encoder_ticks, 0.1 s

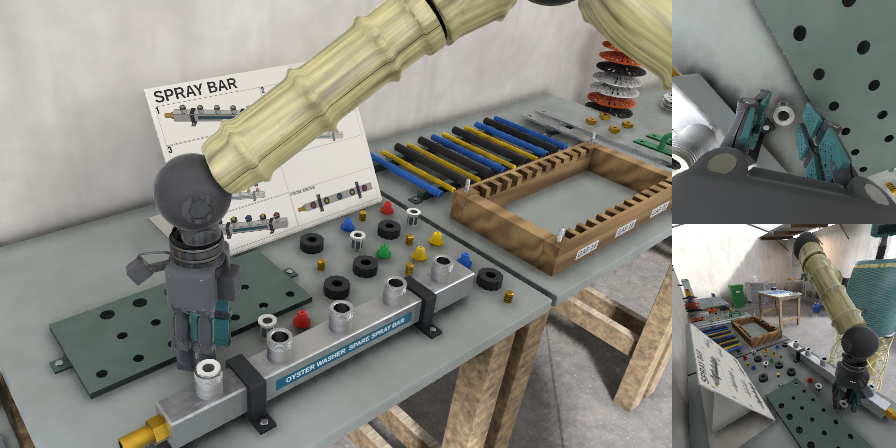R joints 117 -1 45 84 -50 -55 31, 767 145 42, -1 0 -100, 49 -87 0, 44. Torso joints 634. Base. Camera 273 530 613, 52 -68 -52, -77 -63 6
3381,2041,2560,3009,1475,1428,2398,44,634,0,0,2048

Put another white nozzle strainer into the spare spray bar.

3380,2040,2560,3008,1476,1428,2398,19,634,0,0,2048
